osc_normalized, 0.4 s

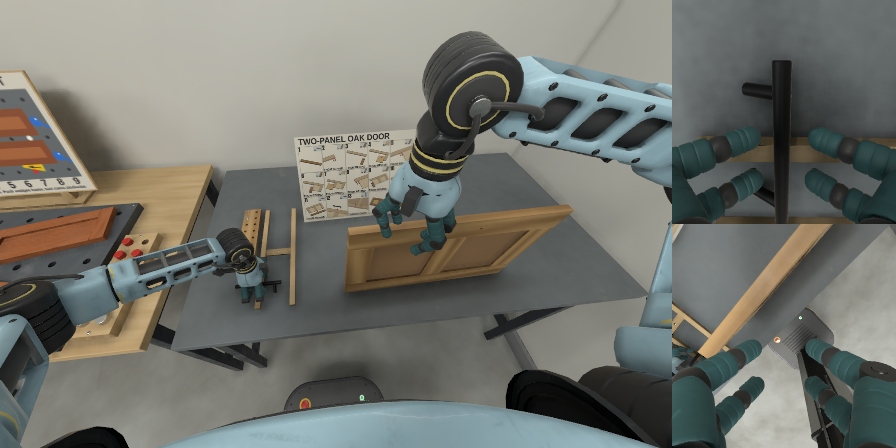R 339 -148 365, 0 -1 -100, -70 -71 1, 35, tips 18 -26 131, 19 26 131, -19 26 131, -19 -26 131. L 436 196 7, 0 1 -100, 100 1 0, 31, tips 18 24 109, 19 -24 109, -19 -24 109, -19 24 109. Base. Camera 129 -8 665, 62 -7 -78, -10 -99 0

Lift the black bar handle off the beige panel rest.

[0.000, 0.000, 0.000, 0.000, 0.000, 0.000, 0.37, 0.000, 0.000, 0.000, 0.000, 0.000, 0.000, 0.000, 0.000, 0.000, 0.000, 0.000, 0.000, -0.001, 0.001, 0.106, 0.000, 0.000, 0.000, 0.40, 0.000, 0.000, 0.000, 0.000, 0.000, 0.000, 0.000, 0.000, 0.000, 0.000, 0.000, 0.000, 0.000, 0.000, 0.000]
